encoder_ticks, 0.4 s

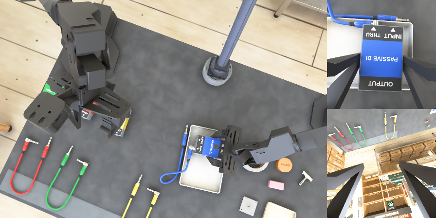R joints 54 -12 74 -30 93 62, 338 -261 417, 62 0 -78, 22 96 18, 66. L joints 58 19 107 26 33 130, 275 41 35, 2 -46 -89, -100 -4 0, 65. Camera 346 -112 930, -17 -4 -98, -26 97 0
2662,1906,2891,1707,3103,2751,66,2704,2264,3266,2342,2418,3532,65

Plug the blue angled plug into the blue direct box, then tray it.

2662,1906,2891,1707,3103,2751,66,2703,2264,3265,2338,2425,3535,66
